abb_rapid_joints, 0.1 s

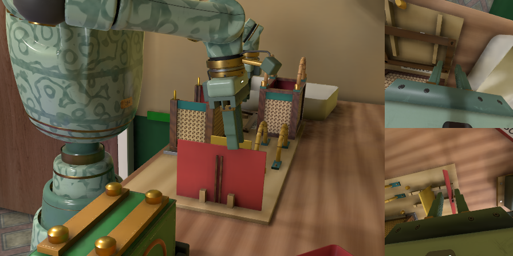R joints 101 49 -101 98 -123 88 21, 543 -262 144, 18 1 -98, 7 -100 0, 28. L joints 26 67 -26 119 106 -116 78, 383 372 71, -1 0 -100, -5 100 0, 30. Torso joints 309. Base. Camera 753 -988 406, -36 88 -31, 92 39 3
T_ROB_R: MoveAbsJ [101.0,49.4,-100.7,98.5,-122.7,88.0,20.8], vmax, fine, tool0;
T_ROB_R: g_MoveTo 28.2;
T_ROB_L: MoveAbsJ [25.8,66.8,-26.2,118.9,106.4,-116.3,78.4], vmax, fine, tool0;
T_ROB_L: g_MoveTo 30.3;
Set_torso [308.9];
Set_base [0.0,0.0,0.0];

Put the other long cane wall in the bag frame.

T_ROB_R: MoveAbsJ [97.4,48.9,-100.9,97.2,-124.0,84.7,22.2], vmax, fine, tool0;
Set_base [0.1,0.1,0.0];
